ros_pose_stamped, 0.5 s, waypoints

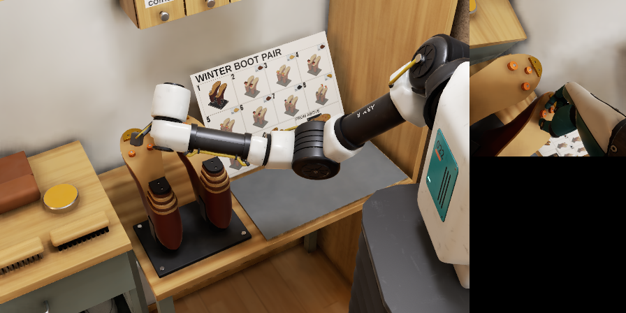R 480 -512 989, -34 -23 -91, 56 -83 0, 12, tips 15 28 124, 15 67 126, 7 43 72, -10 40 64, -22 40 58. Base. Camera 368 581 1912, -1 -73 -68, -100 6 -4
pose: {position: {x: 0.4804, y: -0.5122, z: 0.9892}, orientation: {x: 0.934, y: 0.289, z: -0.199, w: 0.062}}
gripper: {position: 0.0122}
thumb: {thumb_x: 0.0150, thumb_y: 0.0276, thumb_z: 0.1244}
index: {index_x: 0.0151, index_y: 0.0666, index_z: 0.1258}
middle: {middle_x: 0.0067, middle_y: 0.0430, middle_z: 0.0723}
ring: {ring_x: -0.0096, ring_y: 0.0400, ring_z: 0.0642}
little: {little_x: -0.0218, little_y: 0.0401, little_z: 0.0577}
base: {forward: 0.0000, left: 0.0000, turn_left: 0.000}

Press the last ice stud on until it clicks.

pose: {position: {x: 0.4789, y: -0.5133, z: 0.9992}, orientation: {x: 0.952, y: 0.294, z: -0.078, w: 0.026}}
gripper: {position: 0.0125}
thumb: {thumb_x: 0.0152, thumb_y: 0.0282, thumb_z: 0.1244}
index: {index_x: 0.0150, index_y: 0.0665, index_z: 0.1258}
middle: {middle_x: 0.0058, middle_y: 0.0433, middle_z: 0.0740}
ring: {ring_x: -0.0096, ring_y: 0.0399, ring_z: 0.0645}
little: {little_x: -0.0208, little_y: 0.0391, little_z: 0.0594}
base: {forward: 0.0000, left: 0.0000, turn_left: 0.001}
